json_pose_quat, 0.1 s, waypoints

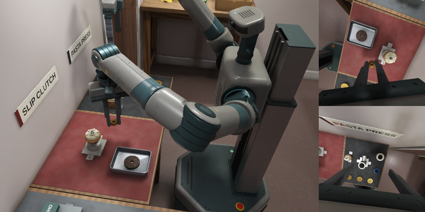R 613 -38 252, 0 0 -100, 0 -100 0, 128. L 538 349 113, -1 -1 -100, 92 40 -1, 24. Base. Camera 330 1034 770, 5 -77 -64, -99 -10 4
{"right": {"position": [0.613, -0.038, 0.252], "rotation": [0.000, 1.000, 0.000, -0.001], "gripper": 0.128}, "left": {"position": [0.538, 0.349, 0.113], "rotation": [0.000, 0.548, 0.837, -0.006], "gripper": 0.024}, "base": [0.000, 0.000, 0.000]}

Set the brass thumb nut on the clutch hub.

{"left": {"position": [0.609, 0.383, 0.112], "rotation": [0.001, 0.464, 0.886, 0.000], "gripper": 0.000}, "base": [0.000, 0.001, 0.000]}
